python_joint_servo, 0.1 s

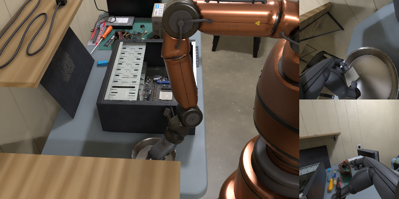R joints 14 70 -10 85 -74 -60 81, 586 -100 212, 6 90 -44, 98 1 17, 81, tips 13 -10 103, 18 89 104, 3 90 105, -11 90 102. L joints 37 67 -28 113 -163 45 -147, 235 527 33, 9 2 -100, -4 -100 -2, 22, tips 14 -15 91, 14 -62 92, 5 -37 53, -8 -36 47. Torso joints 239. Camera -250 904 907, 58 -44 -69, -64 -77 -5
right.servo_j([0.253, 1.220, -0.171, 1.490, -1.289, -1.048, 1.413])
right.gripper.move(0.081)
right.move_thumb(0.013, -0.010, 0.103)
right.move_index(0.018, 0.089, 0.104)
right.move_middle(0.003, 0.090, 0.105)
right.move_ring(-0.011, 0.090, 0.102)
left.servo_j([0.649, 1.176, -0.494, 1.969, -2.841, 0.779, -2.557])
left.gripper.move(0.022)
left.move_thumb(0.014, -0.015, 0.091)
left.move_index(0.014, -0.062, 0.092)
left.move_middle(0.005, -0.037, 0.053)
left.move_ring(-0.008, -0.036, 0.047)
torso.move(0.239)

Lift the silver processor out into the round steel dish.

left.servo_j([0.651, 1.193, -0.491, 1.956, -2.837, 0.781, -2.555])
left.gripper.move(0.007)
left.move_thumb(0.014, -0.024, 0.089)
left.move_index(0.015, -0.053, 0.089)
left.move_middle(0.005, -0.037, 0.054)
left.move_ring(-0.008, -0.035, 0.047)
